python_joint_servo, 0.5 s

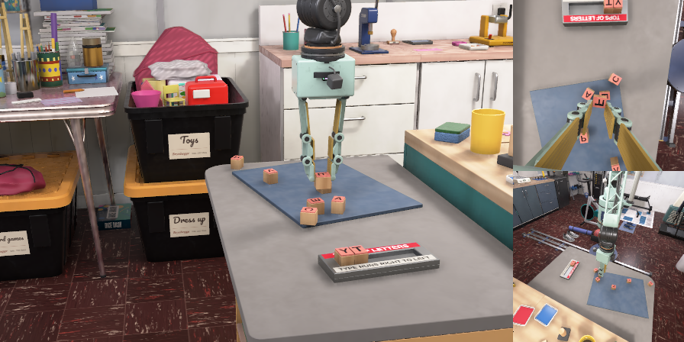R joints -18 60 98 2 22 -71, 796 259 813, 0 1 -100, -100 5 0, 31. Torso joints 251. Base. Camera 466 -1060 1225, 14 95 -29, 99 -15 -2
arm.servo_j([-0.321, 1.042, 1.703, 0.033, 0.391, -1.233])
arm.gripper.move(0.031)
torso.move(0.251)
base.move(0.000, 0.000, 0.000)

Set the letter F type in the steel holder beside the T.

arm.servo_j([-0.149, 1.034, 1.732, 0.000, 0.375, -0.664])
arm.gripper.move(0.026)
